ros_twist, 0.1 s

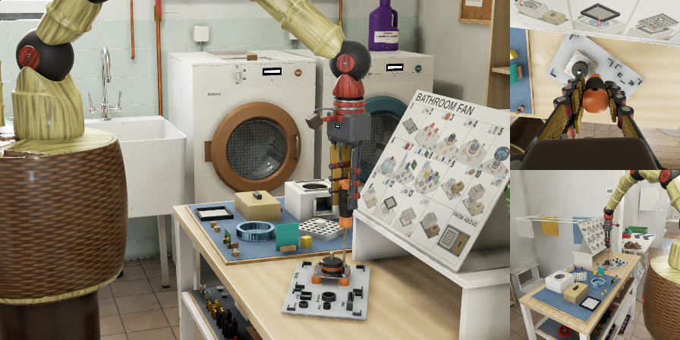R 413 -603 200, 1 -1 -100, -21 -98 0, 31. Base. Camera -640 -1631 616, 60 76 -24, 78 -62 0

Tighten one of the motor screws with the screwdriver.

twist: {linear: {x: 0.000, y: 0.000, z: 0.000}, angular: {x: 0.02, y: 0.00, z: 2.10}}
gripper: {position: 0.021}
cmd_vel: {linear: {x: 0.000, y: 0.000}, angular: {z: 0.00}}
